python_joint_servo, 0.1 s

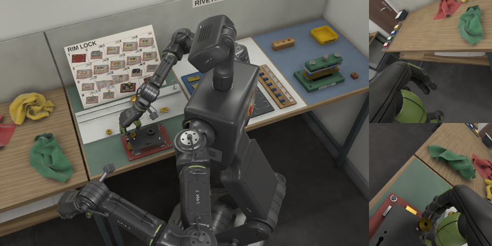R joints 73 29 -99 115 38 -56 55, 404 15 891, 0 0 -100, 71 70 0, 16, tips 14 26 125, 24 59 126, 7 56 125, -10 43 55, -22 42 51. L joints 87 119 -74 123 95 -63 6, 300 485 1100, 0 -1 -100, -100 0 0, 36, tips 15 -21 125, 24 -72 126, 6 -72 126, -10 -40 66, -22 -39 60. Torso joints 471. Base. Camera -233 861 2169, 27 -59 -76, -92 -39 -2
right.servo_j([1.271, 0.513, -1.735, 2.003, 0.666, -0.978, 0.967])
right.gripper.move(0.016)
right.move_thumb(0.014, 0.026, 0.125)
right.move_index(0.024, 0.059, 0.126)
right.move_middle(0.007, 0.056, 0.125)
right.move_ring(-0.010, 0.043, 0.055)
right.move_little(-0.022, 0.042, 0.051)
left.servo_j([1.514, 2.069, -1.291, 2.149, 1.661, -1.100, 0.107])
left.gripper.move(0.036)
left.move_thumb(0.015, -0.021, 0.125)
left.move_index(0.024, -0.072, 0.126)
left.move_middle(0.006, -0.072, 0.126)
left.move_ring(-0.010, -0.040, 0.066)
left.move_little(-0.022, -0.039, 0.060)
torso.move(0.471)
base.move(0.000, 0.000, 0.000)

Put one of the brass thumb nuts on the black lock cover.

right.servo_j([1.261, 0.519, -1.738, 1.999, 0.658, -0.966, 0.965])
right.gripper.move(0.001)
right.move_thumb(0.017, 0.044, 0.120)
right.move_index(0.021, 0.047, 0.121)
right.move_middle(0.006, 0.049, 0.122)
right.move_ring(-0.010, 0.043, 0.056)
right.move_little(-0.021, 0.041, 0.052)
left.move_ring(-0.010, -0.040, 0.065)
left.move_little(-0.021, -0.039, 0.059)
